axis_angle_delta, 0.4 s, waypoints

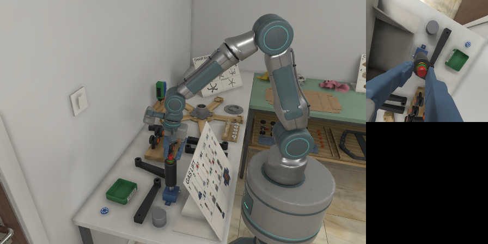R 503 -14 233, 12 -2 -99, 98 -16 12, 31. Base. Camera 446 853 908, 0 -86 -52, -100 -1 1

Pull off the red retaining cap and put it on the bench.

position: 0.1 0.1 -0.1; rotation: 0.56 0.48 0.68 0.3; gripper: 3.1
base: 0.1 -0.1 0.0
